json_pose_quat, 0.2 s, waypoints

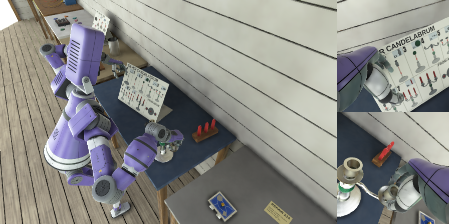R 350 -403 199, 0 0 -100, 100 -1 0, 31, tips 11 24 124, 24 70 125, 6 69 125, -10 43 56. L 381 265 252, 4 -34 -94, -100 -9 -1, 37, tips 15 -11 124, 15 -82 125, 6 -44 74, -10 -40 66. Base. Camera -16 -898 1035, 40 59 -70, 82 -57 -1
{"right": {"position": [0.350, -0.403, 0.199], "rotation": [0.000, 0.711, 0.704, 0.000], "gripper": 0.031, "thumb": [0.011, 0.024, 0.124], "index": [0.024, 0.070, 0.125], "middle": [0.006, 0.069, 0.125], "ring": [-0.010, 0.043, 0.056]}, "left": {"position": [0.381, 0.265, 0.252], "rotation": [0.114, 0.726, -0.665, 0.131], "gripper": 0.037, "thumb": [0.015, -0.011, 0.124], "index": [0.015, -0.082, 0.125], "middle": [0.006, -0.044, 0.074], "ring": [-0.010, -0.040, 0.066]}, "base": [0.000, 0.000, 0.000]}

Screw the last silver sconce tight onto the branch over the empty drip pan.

{"right": {"gripper": 0.043, "thumb": [0.014, 0.017, 0.124], "index": [0.024, 0.075, 0.125], "middle": [0.006, 0.075, 0.125], "ring": [-0.010, 0.040, 0.063]}, "left": {"position": [0.381, 0.264, 0.252], "ring": [-0.010, -0.041, 0.065]}}
